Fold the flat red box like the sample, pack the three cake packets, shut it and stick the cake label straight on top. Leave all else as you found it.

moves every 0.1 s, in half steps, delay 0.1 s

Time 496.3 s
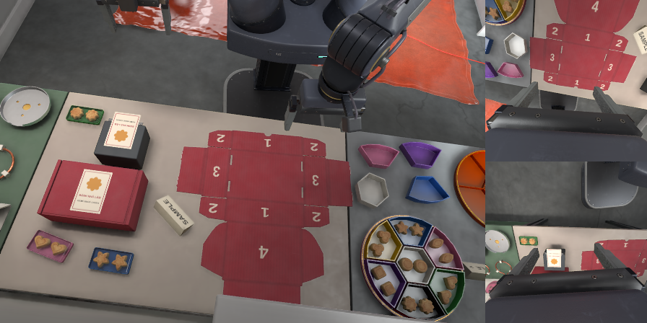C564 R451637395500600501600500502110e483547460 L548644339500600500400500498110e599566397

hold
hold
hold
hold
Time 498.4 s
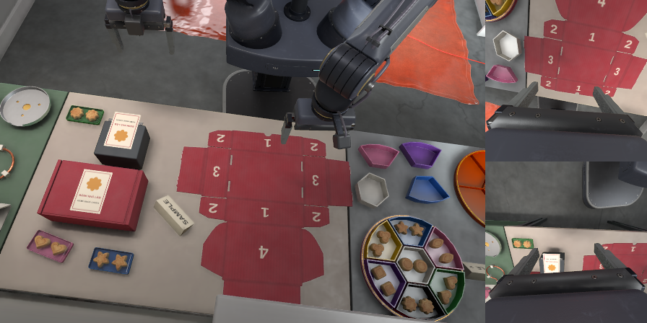C564 R451651396500600500600500502110e483561460 L548658340500600500400500498110e599580397

E555506
E587510
R501500501 E609512
E613513
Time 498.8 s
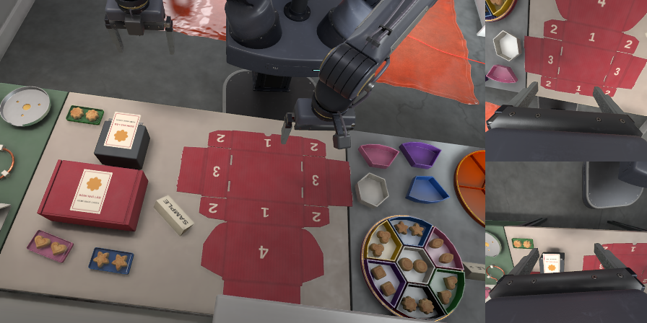C564 R451651396500600500600500502110e483561460 L548658340500600500400500498110e599580397

E597511
E565507
hold
hold
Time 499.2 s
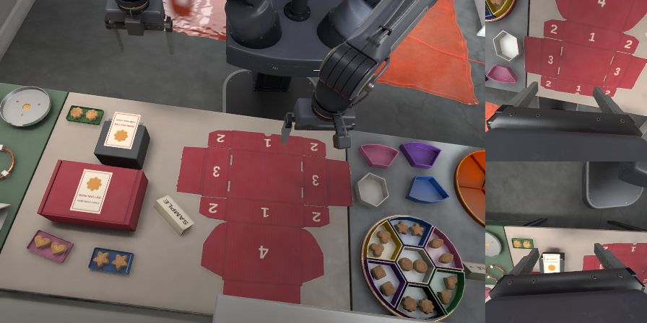C564 R451651396500600500600500502110e483561460 L548658340500600500400500498110e599580397

hold
hold
hold
hold
R527510494500484500460 L500506498496516503465
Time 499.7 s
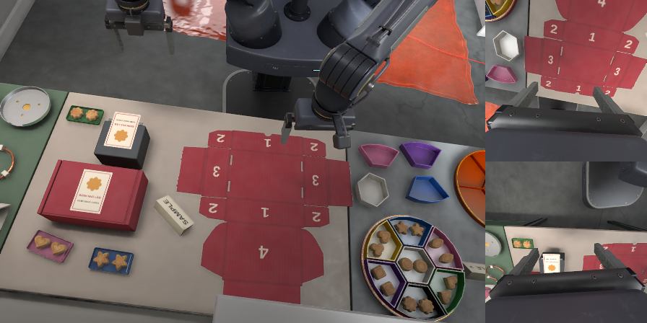C564 R452651395500600500600500503110e483561460 L548658340500600500400500500110e599580397

R555524489500468500460 L499512494493530507500
R572532483500462500460 L498516492493536507500
R576534482500462500500 L498516490493536507500
R576534482498464500460 L496520489491536508500
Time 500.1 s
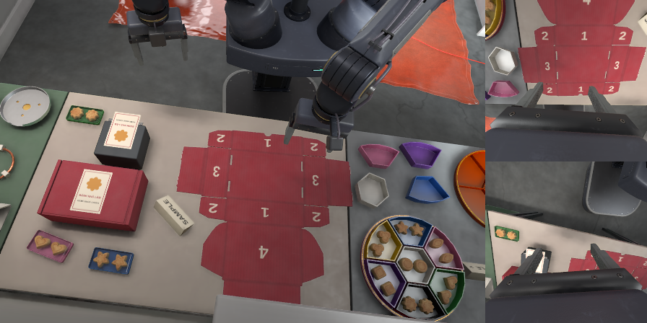C564 R465658392500600501596500527082e482561458 L547661338495600496403496523076e602581396

R576534482498462500460 L495520487492536510500
R574534481500464500460 L496520489494536509500
R574534481500464500460 L495522487491534508500
R576534482500462498460 L495522487491534508500
